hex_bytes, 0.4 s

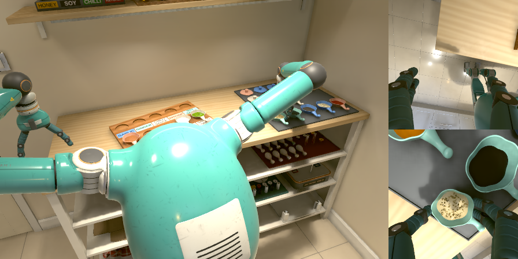R 399 684 1139, -1 100 1, 87 1 -49, 72, tips 0 -48 145, 12 42 146, -12 41 147. L -523 522 695, -1 100 0, 90 0 44, 126, tips 0 75 145, 12 -74 147, -12 -74 147. Base. Camera 1578, -2 56 83, 100 4 0

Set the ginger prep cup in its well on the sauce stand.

7F17E76FB8008008008D98008008008007EC8018007E9800800800800800800800000800800800800800800800800800800800800
